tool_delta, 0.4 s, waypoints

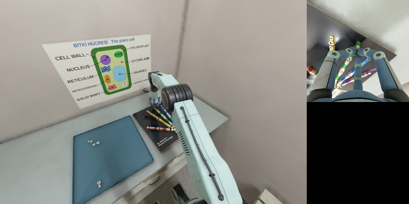R 9 586 674, 1 100 3, 82 -3 57, 7, tips 0 -14 146, 6 4 144, -12 7 146. Base. Camera 646, 0 64 77, 100 0 0

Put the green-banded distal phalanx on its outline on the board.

R500500502500500500493t500504498i501499500m503496498 B500500500
